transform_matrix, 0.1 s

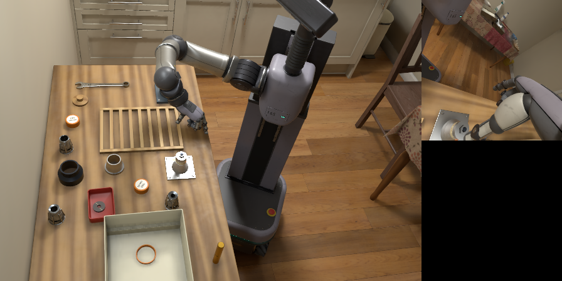R 389 -257 192, -1 0 -100, 4 100 0, 60, tips 13 -10 103, 13 89 104, 6 37 63, -9 34 55. Base. Camera 1262 -54 1164, -65 -10 -75, -30 94 13
matrix: -0.999 0.044 -0.006 0.389 0.044 0.999 0.000 -0.257 0.006 -0.001 -1.000 0.192; gripper: 0.060; thumb: 0.013 -0.010 0.103; index: 0.013 0.089 0.104; middle: 0.006 0.037 0.063; ring: -0.009 0.034 0.055
base: 0.000 0.000 0.000

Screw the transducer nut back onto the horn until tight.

done
